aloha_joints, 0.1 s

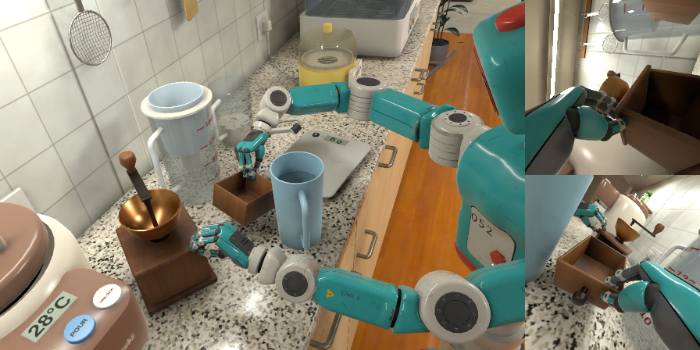R joints 92 82 -76 80 136 -53 -35, 405 -301 921, 21 45 -87, 86 34 39, 0, tips 7 25 82, 15 33 82, 5 35 82, -7 28 37, -14 28 33. L joints 77 -11 -50 40 7 6 12, 547 -137 946, 83 -43 -36, -9 53 -84, 9, tips 10 -22 82, 14 -44 83, 2 -39 83, -8 -36 81, -19 -37 72. Torso joints 234. Camera 560 312 1407, -22 -76 -61, -94 34 -9
[1.349, -0.186, -0.879, 0.702, 0.129, 0.102, 0.205, 0.15, 0.010, -0.022, 0.082, 0.014, -0.044, 0.083, 0.002, -0.039, 0.083, -0.008, -0.036, 0.081, -0.019, -0.037, 0.072, 1.614, 1.436, -1.330, 1.399, 2.367, -0.929, -0.610, 0.00, 0.007, 0.025, 0.082, 0.015, 0.033, 0.082, 0.005, 0.035, 0.082, -0.007, 0.028, 0.037, -0.014, 0.028, 0.033, 0.234]

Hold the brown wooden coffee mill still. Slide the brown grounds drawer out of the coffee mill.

[1.349, -0.186, -0.880, 0.700, 0.129, 0.102, 0.206, 0.00, 0.009, -0.029, 0.080, 0.014, -0.041, 0.082, 0.003, -0.034, 0.081, -0.008, -0.036, 0.081, -0.018, -0.037, 0.072, 1.617, 1.597, -1.294, 1.462, 2.395, -1.076, -0.619, 0.00, 0.010, 0.050, 0.069, 0.011, 0.018, 0.074, 0.004, 0.028, 0.079, -0.007, 0.028, 0.037, -0.014, 0.028, 0.033, 0.234]
